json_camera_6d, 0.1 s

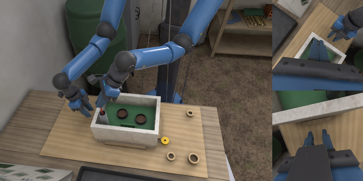R -237 108 906, 33 65 68, -15 75 -65, 28. L -149 54 737, -50 68 53, -30 -72 63, 5. Base. Camera 850, -2 -65 -76
{"right": {"position": [-0.237, 0.108, 0.906], "rotation": [0.933, -0.112, -0.341, -0.146, 0.750, -0.645], "gripper": 0.028}, "left": {"position": [-0.149, 0.054, 0.737], "rotation": [-0.813, -0.158, -0.561, -0.298, -0.715, 0.632], "gripper": 0.005}, "base": [0.000, 0.000, 0.000]}

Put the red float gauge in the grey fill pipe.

{"right": {"position": [-0.237, 0.108, 0.906], "rotation": [0.933, -0.112, -0.341, -0.146, 0.750, -0.646], "gripper": 0.028}, "left": {"position": [-0.148, 0.074, 0.761], "rotation": [-0.812, -0.159, -0.562, -0.299, -0.714, 0.633], "gripper": 0.006}, "base": [0.000, 0.000, 0.000]}
